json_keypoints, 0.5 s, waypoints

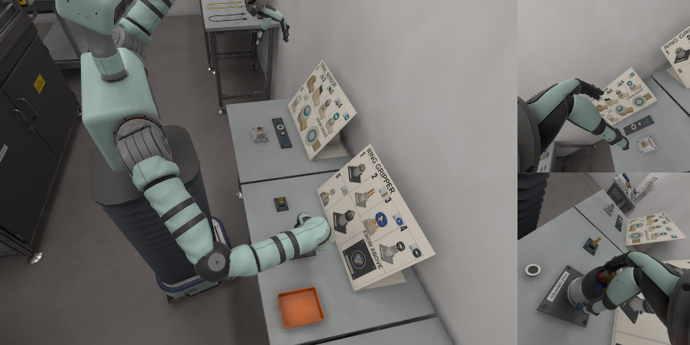R 403 -422 109, -1 -1 -100, 40 92 -2, 68, tips 13 -1 105, 18 80 106, 4 79 105. L 475 38 545, 0 0 -100, -100 0 0, 81, tips 13 10 103, 18 -89 104, 3 -90 105. Base. Camera 88 -750 960, 26 57 -78, 92 -39 2
{"right": {"points": [403.9, -420.3, 229.2, 385.7, -462.3, 109.9, 420.9, -381.8, 108.5], "thumb": [13.0, -1.0, 104.6], "index": [17.8, 79.6, 105.5], "middle": [3.8, 79.4, 105.4]}, "left": {"points": [474.8, 37.7, 665.3, 424.5, 38.0, 545.3, 525.1, 38.0, 545.3], "thumb": [12.7, 10.3, 103.3], "index": [17.8, -89.0, 104.3], "middle": [3.4, -89.5, 105.2]}, "base": [0.0, 0.0, 0.000]}

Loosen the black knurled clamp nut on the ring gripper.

{"right": {"points": [406.4, -418.1, 228.7, 361.5, -421.5, 109.1, 449.4, -416.1, 108.4], "thumb": [13.0, -0.9, 104.6], "index": [17.8, 79.0, 105.5], "middle": [3.7, 79.2, 104.9]}, "left": {"points": [475.3, 38.2, 665.1, 424.9, 38.4, 545.2, 525.5, 38.4, 545.1]}, "base": [0.1, 0.0, 0.000]}
